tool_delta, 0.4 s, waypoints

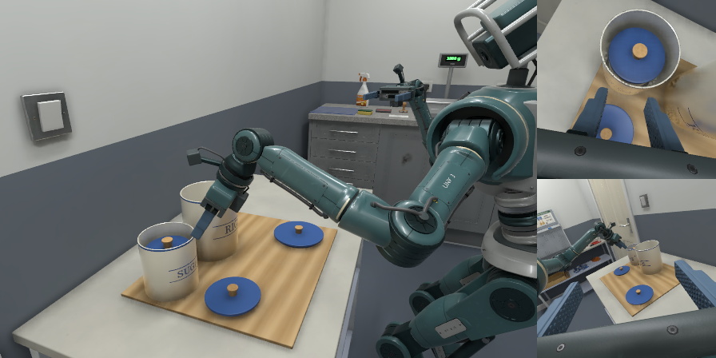R 382 130 1144, -76 7 -65, -64 6 76, 110. L -136 330 610, -52 85 9, 15 -1 99, 45. Base. Camera 505, 0 35 94, 100 0 0

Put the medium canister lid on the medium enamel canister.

R500500500 L414485530504500494499 B500500500
